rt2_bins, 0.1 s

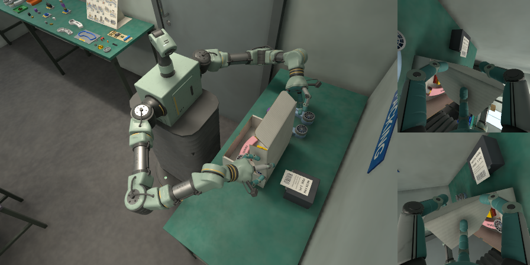R 582 -131 222, 44 75 -49, -63 -13 -76, 67, tips 0 -42 147, 36 21 147, -35 20 147. L 579 198 222, 44 -75 -49, 63 -13 77, 67, tips 0 42 147, 36 -21 147, -35 -20 146. Base. Camera 689 -555 1038, -41 42 -81, 81 58 -10

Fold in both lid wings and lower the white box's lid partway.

0 125 130 127 124 128 141 123 128 128 128 128 128 128 128 128 128 125 126 126 133 128 115 125 128 128 128 128 128 128 128 128 128 128 128 128
